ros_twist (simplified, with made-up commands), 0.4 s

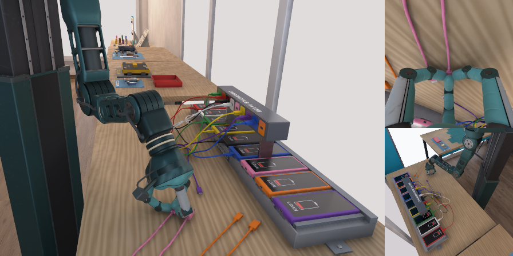R 448 -202 2, 12 17 -98, -74 67 3, 5, tips 0 -15 136, 14 8 136, 2 -1 130. Base. Camera 631 -717 412, -27 89 -36, 95 30 4

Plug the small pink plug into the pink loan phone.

twist: {linear: {x: 0.001, y: 0.001, z: 0.025}, angular: {x: 0.00, y: 0.00, z: 0.00}}
gripper: {position: 0.000}
thumb: {thumb_x: 0.000, thumb_y: 0.000, thumb_z: 0.000}
index: {index_x: 0.000, index_y: 0.000, index_z: 0.000}
middle: {middle_x: -0.002, middle_y: 0.000, middle_z: 0.003}
cmd_vel: {linear: {x: 0.000, y: 0.000}, angular: {z: 0.000}}
